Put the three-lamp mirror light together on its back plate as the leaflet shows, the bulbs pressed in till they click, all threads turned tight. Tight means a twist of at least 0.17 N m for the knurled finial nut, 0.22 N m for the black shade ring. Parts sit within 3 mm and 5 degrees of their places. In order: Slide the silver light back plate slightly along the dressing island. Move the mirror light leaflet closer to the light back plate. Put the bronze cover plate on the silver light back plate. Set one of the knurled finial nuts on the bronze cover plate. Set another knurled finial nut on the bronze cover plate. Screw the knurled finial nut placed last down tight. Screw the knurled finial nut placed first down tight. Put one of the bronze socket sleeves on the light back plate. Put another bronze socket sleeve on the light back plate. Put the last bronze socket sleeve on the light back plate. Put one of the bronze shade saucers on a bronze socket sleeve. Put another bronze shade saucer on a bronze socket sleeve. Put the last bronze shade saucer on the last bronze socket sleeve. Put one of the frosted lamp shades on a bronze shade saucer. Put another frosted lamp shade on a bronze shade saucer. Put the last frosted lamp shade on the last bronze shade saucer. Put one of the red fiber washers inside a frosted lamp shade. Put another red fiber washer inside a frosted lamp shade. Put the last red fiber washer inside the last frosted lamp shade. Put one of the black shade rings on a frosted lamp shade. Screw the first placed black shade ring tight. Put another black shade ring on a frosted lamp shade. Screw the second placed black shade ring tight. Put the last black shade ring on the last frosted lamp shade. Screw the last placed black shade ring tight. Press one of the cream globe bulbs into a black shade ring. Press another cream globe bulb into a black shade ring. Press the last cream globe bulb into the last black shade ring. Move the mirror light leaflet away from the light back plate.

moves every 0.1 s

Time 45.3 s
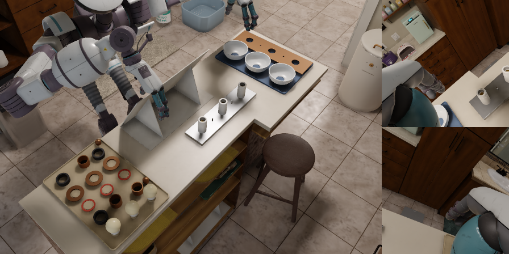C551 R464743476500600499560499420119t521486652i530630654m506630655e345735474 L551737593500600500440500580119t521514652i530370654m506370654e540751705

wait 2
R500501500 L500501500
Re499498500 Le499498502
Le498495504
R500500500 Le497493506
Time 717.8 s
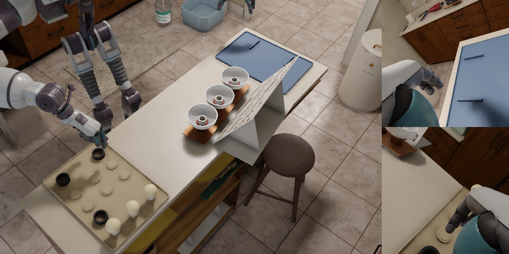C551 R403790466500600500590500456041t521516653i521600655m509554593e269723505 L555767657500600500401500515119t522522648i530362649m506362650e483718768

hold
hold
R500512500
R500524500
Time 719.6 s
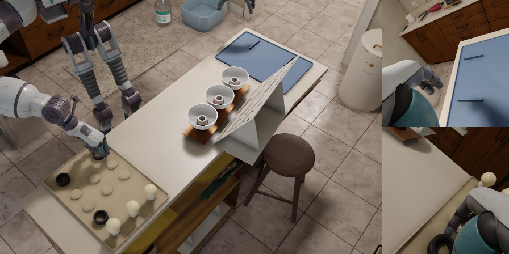C551 R404806466500600500590500456029t521524654i522593655m509554593e271728504 L555767657500600500401500515119t522522648i530362649m506362650e483718768

Rt500508499i500492499
Rm500500496
Rt500510499i501491499m500500496
Ri501490499m500500496
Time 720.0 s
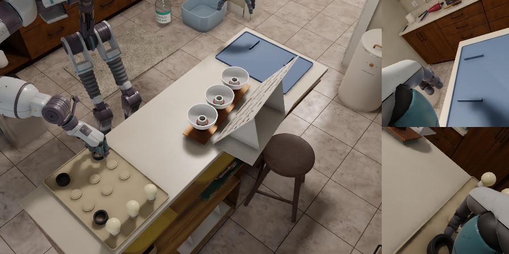C551 R404806466500600500590500456027t521525653i522591655m509554588e271728504 L555767657500600500401500515119t522522648i530362649m506362650e483718768

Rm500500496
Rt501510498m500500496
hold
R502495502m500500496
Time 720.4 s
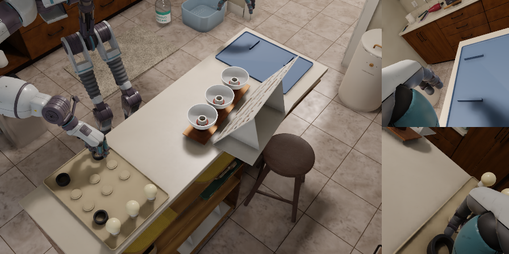C551 R404806466500600500590500456027t521525653i522591655m509554583e271728504 L555767657500600500401500515119t522522648i530362649m506362650e483718768

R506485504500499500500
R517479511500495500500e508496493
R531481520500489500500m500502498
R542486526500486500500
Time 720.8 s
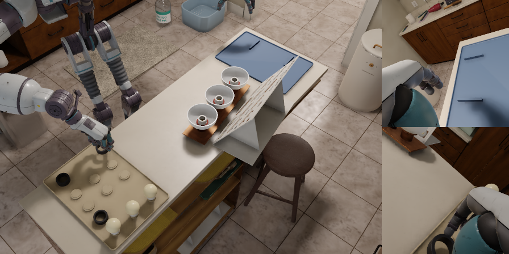C551 R410799470500600500593500463027t521526653i522591655m509555579e275727501 L554767657500600500401500515119t522522648i530362649m506362650e483718768

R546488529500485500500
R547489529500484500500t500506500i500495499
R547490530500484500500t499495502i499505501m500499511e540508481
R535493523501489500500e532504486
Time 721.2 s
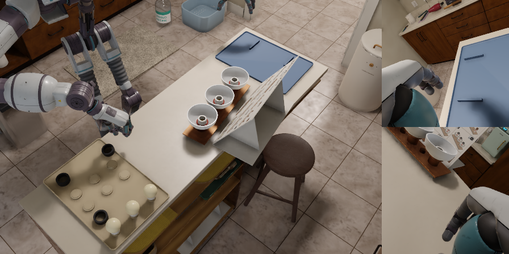C551 R429795482500600500599500484013t522535652i523581654m509556581e290732493 L555767657500600500401500515119t522522648i530362649m506362650e483718768

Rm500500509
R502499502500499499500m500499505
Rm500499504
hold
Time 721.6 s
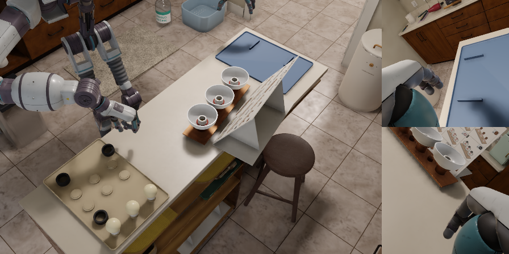C551 R434794485500600500599500488020t521529653i522587655m509554592e294732492 L555767657500600500401500515119t522522648i530362649m506362650e483718768

hold
hold
R493498493502505499500t501497500i500502500
R484497486503511499500t500494500i499506500
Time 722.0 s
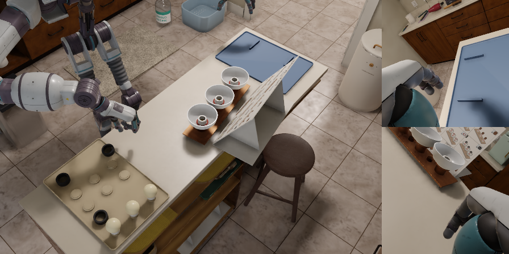C551 R433793484501600501599500486021t521529653i522587655m509554593e293732492 L555767657500600500401500515119t522522648i530362649m506362650e483718768

R477495481504514498500t500491500i499509500
R476495480505515498500t500489500i499510500
R476495479505516498500i500507500
R477496479505517498500i500504500
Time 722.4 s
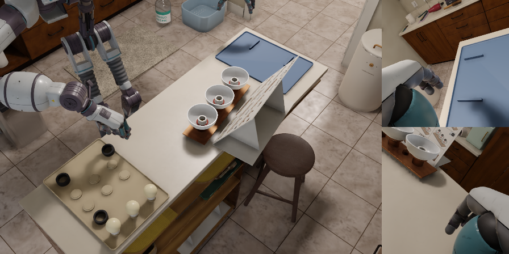C551 R425791478504600506595498468037t521519654i521597655m509554593e283729496 L554767657500600500401500515119t522522648i530362649m506362650e483718768

R476496479505517498500
R476495479504516498500
R479496482504514498500
R483497486503511498500
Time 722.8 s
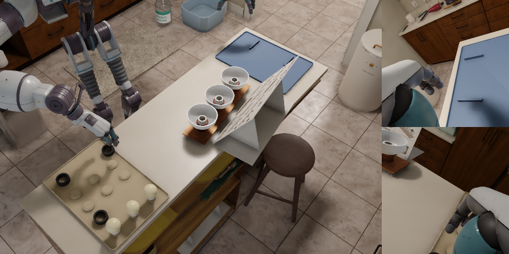C551 R414789469510599512584498445040t521516654i521600655m509554593e275727501 L555767657500600500401500515119t522522648i530362649m506362650e483718768

R490499491502507499500
hold
hold
hold
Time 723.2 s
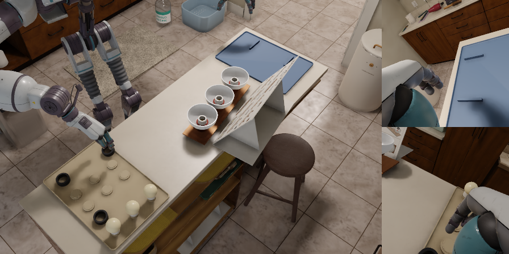C551 R412789466512598513580499440040t521516654i521600655m509554593e273726502 L555767657500600500401500515119t522522648i530362649m506362650e483718768

R501512504499503501500e501500499
R503524507499505501500
R503531508499506501500
R503530506499505501500
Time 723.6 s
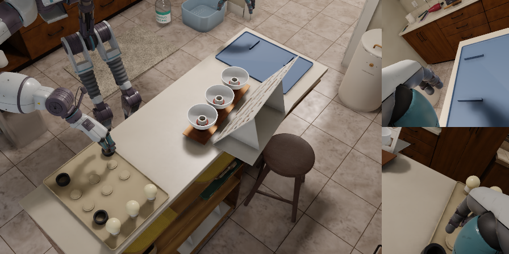C551 R413797468511599512576499435040t521516654i521600655m509554593e274728502 L555767657500600500401500515119t522522648i530362649m506362650e483718768

R502527504499503501500
R501521502
R499513500
hold
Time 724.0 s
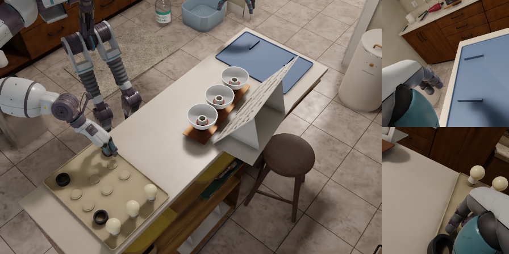C551 R413806469511599511575499433040t521516654i521600655m509554593e275731501 L555767657500600500401500515119t522522648i530362649m506362650e483718768

hold
hold
Rt500505500i500496500
Rt500508500i500493500
Rt500511500i501490500
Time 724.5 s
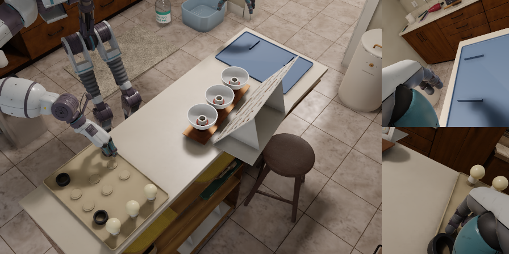C551 R413806469511599511575499433037t521518654i521598655m509554593e275731502 L555767657500600500401500515119t522522648i530362649m506362650e483718768

Rt500501500i500499500
Rt500503499i500496499m500500499
Rt501506499i501493499m500500496
Rt501510499i501490499
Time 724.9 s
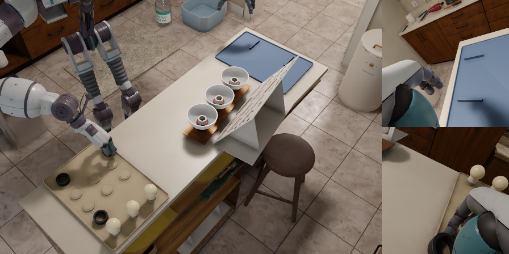C551 R413806469511599511575499433028t521524653i522591654m509554590e275731502 L555767657500600500401500515119t522522648i530362649m506362650e483718768

Rt501509499m500500496
Rt500510499i501491499m500500496
Ri501490499m500500496
Rm500500496
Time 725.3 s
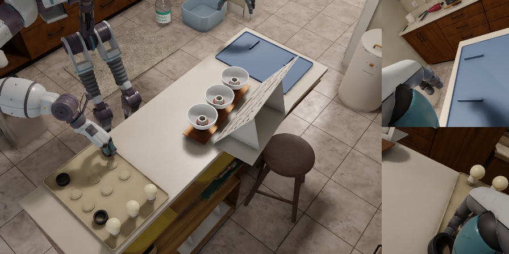C551 R413806469511599511575499433027t521525653i522591655m509554585e275731502 L555767657500600500401500515119t522522648i530362649m506362650e483718768

Rt501509498m500500496
hold
R502493501m500500496
R504481503
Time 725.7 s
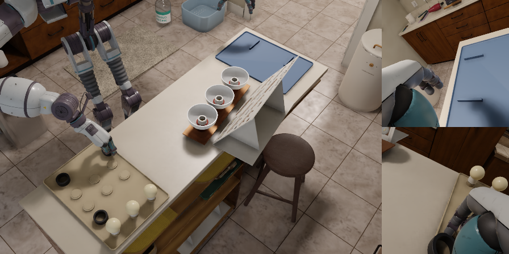C551 R413804470511599511575499433027t521525653i522591655m509554580e275731501 L555767657500600500401500515119t522522648i530362649m506362650e483718768

R512472508500498500500
R522472515500493500500m500502499
R534478522499488500500e525499485
R542484527498484500500
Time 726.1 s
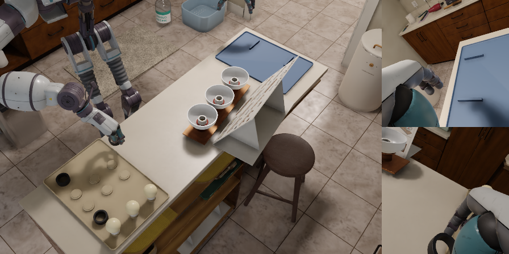C551 R421795475510599511580498440028t521525653i522591655m509556579e280730498 L555767657500600500401500515119t522522648i530362649m506362650e483718768

R547487530498482500500
R548490531499482500500
R549490531499483500500
R549491532499483500500e548507483
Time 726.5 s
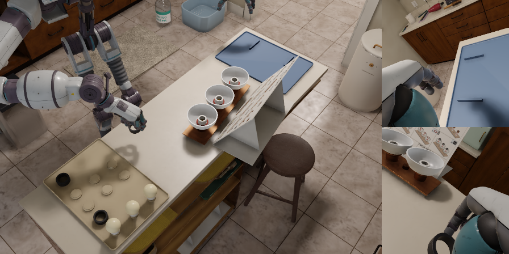C551 R443790489506599510594498465028t521525653i522591655m509556579e297734490 L555767657500600500401500515119t522522648i530362649m506362650e483718768

R549491533498483499500e550504485
R549490532498483499500e551503487
R549491533499483499500e553504489
R549491532499483500500e555503491
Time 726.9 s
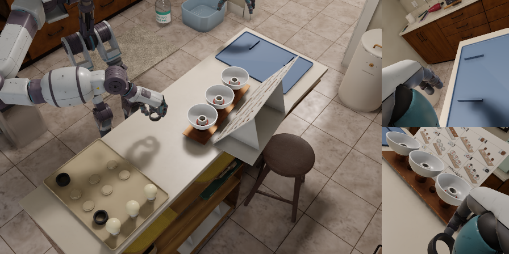C551 R464786502504599509599497489028t521525653i522591655m509556579e319736484 L555767657500600500401500515119t522522648i530362649m506362650e483718768

R549491532498483500500e556502493
R549489532498483499500e557501496
R548491532499483499500e557501499
R549490532499483499500e558499502
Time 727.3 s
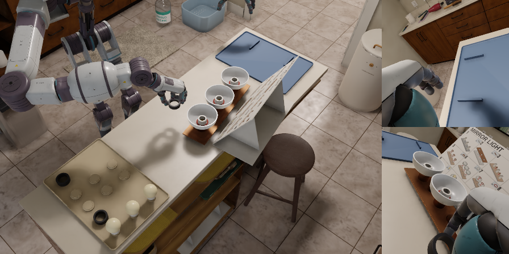C551 R484782515502600507599497514028t521525653i522591655m509556579e343736482 L555767657500600500401500515119t522522648i530362649m506362650e483718768

R549491532498484499500e560498505
R549492532498484499500e560498508
R548491532498483499500
R548490532498483500500
